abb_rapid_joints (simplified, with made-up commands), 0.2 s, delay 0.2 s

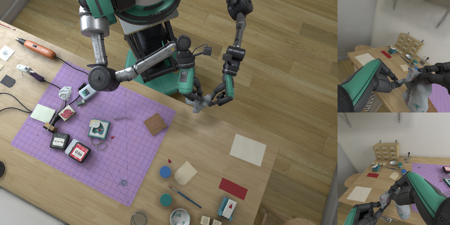R joints 82 20 -69 115 22 -110 135, 544 21 224, 51 40 -76, 62 -78 0, 0, tips 11 42 124, 23 49 125, 6 45 62, -10 43 56, -22 42 51. L joints 35 43 -28 117 50 -46 72, 563 71 155, 14 -83 -54, -99 -16 0, 0, tips 15 -37 126, 17 -50 125, 6 -45 63, -10 -42 57, -22 -42 51. Torso joints 181. Camera 761 -202 1046, -25 10 -96, 39 92 0
T_ROB_R: MoveAbsJ [82.1,19.6,-69.2,114.7,21.7,-110.1,134.6], v10, fine, tool0;
T_ROB_R: g_MoveTo 0.0;
T_ROB_R: Set_thumb [11.5,41.6,123.8];
T_ROB_R: Set_index [22.7,48.8,125.2];
T_ROB_R: Set_middle [6.4,45.0,62.3];
T_ROB_R: Set_ring [-10.5,43.1,56.1];
T_ROB_R: Set_little [-22.2,41.6,50.8];
T_ROB_L: MoveAbsJ [35.1,43.3,-27.9,117.0,49.6,-46.2,71.9], v10, fine, tool0;
T_ROB_L: g_MoveTo 0.0;
T_ROB_L: Set_thumb [15.0,-36.7,125.6];
T_ROB_L: Set_index [17.3,-49.7,125.2];
T_ROB_L: Set_middle [6.1,-44.8,62.8];
T_ROB_L: Set_ring [-9.7,-41.6,56.6];
T_ROB_L: Set_little [-22.0,-41.7,51.2];
Set_torso [180.8];

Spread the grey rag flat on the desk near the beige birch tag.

T_ROB_R: MoveAbsJ [81.1,11.6,-74.5,110.0,16.9,-115.4,142.4], v200, fine, tool0;
T_ROB_R: Set_thumb [16.2,53.9,119.4];
T_ROB_R: Set_index [19.7,36.7,119.7];
T_ROB_R: Set_middle [6.4,45.1,62.3];
T_ROB_R: Set_ring [-10.6,43.2,56.0];
T_ROB_R: Set_little [-21.8,41.6,50.7];
T_ROB_L: MoveAbsJ [43.3,49.4,-27.9,111.1,64.3,-52.6,57.8], v200, fine, tool0;
T_ROB_L: Set_thumb [16.0,-54.7,119.7];
T_ROB_L: Set_index [19.7,-34.0,118.5];
T_ROB_L: Set_middle [6.1,-44.9,62.7];
T_ROB_L: Set_ring [-10.7,-42.4,55.9];
T_ROB_L: Set_little [-21.5,-41.1,51.4];
